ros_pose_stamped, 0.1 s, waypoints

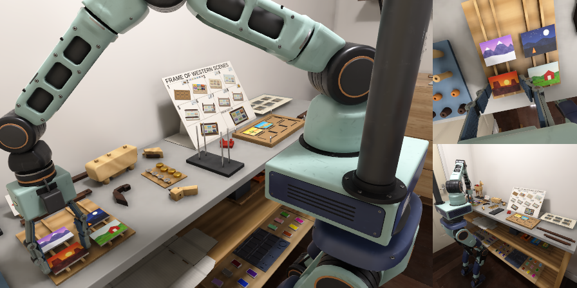R 412 457 34, 0 0 -100, 3 -100 0, 74. Base. Camera -164 573 477, 62 -66 -41, -75 -66 -6
pose: {position: {x: 0.4117, y: 0.4571, z: 0.0342}, orientation: {x: -1.000, y: -0.015, z: -0.002, w: 0.002}}
gripper: {position: 0.0741}
base: {forward: 0.0000, left: 0.0000, turn_left: 0.000}

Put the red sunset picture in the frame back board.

pose: {position: {x: 0.4115, y: 0.4571, z: 0.0344}, orientation: {x: -1.000, y: -0.010, z: -0.001, w: 0.002}}
gripper: {position: 0.0642}
base: {forward: 0.0006, left: 0.0006, turn_left: 0.000}
